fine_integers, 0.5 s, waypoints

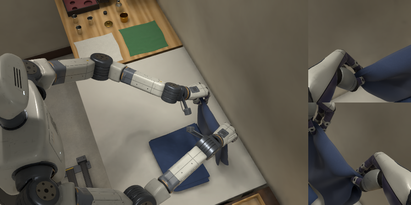R 774 -38 281, 30 16 -94, 82 46 34, 1, tips 23 36 124, 22 54 127, 4 50 126, -12 47 122, -27 49 109. L 756 151 282, 34 4 -94, -93 -12 -34, 4, tips 14 -32 124, 22 -51 126, 9 -51 127, -13 -50 122, -28 -49 109. Base. Camera 306 -608 1559, 15 54 -83, 96 -29 -1
77365,-3808,28142,14849,25265,4389,130,2322,3572,12446,2218,5366,12666,353,5038,12578,-1227,4733,12160,-2740,4863,10932,75635,15144,28166,-21470,18887,-3381,359,1354,-3237,12406,2173,-5117,12594,878,-5077,12716,-1330,-4991,12227,-2773,-4858,10948,0,0,0

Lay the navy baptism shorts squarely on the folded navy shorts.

64111,-5393,14315,14783,25090,4720,0,2053,7191,10649,1804,2815,11444,476,4051,12038,-1213,4766,12155,-2736,4859,10932,62321,13585,14325,-21332,18757,-3549,0,2003,-6898,10704,1864,-2834,11455,460,-3762,11987,-1265,-4810,12154,-2761,-4923,10945,-1,9,-2
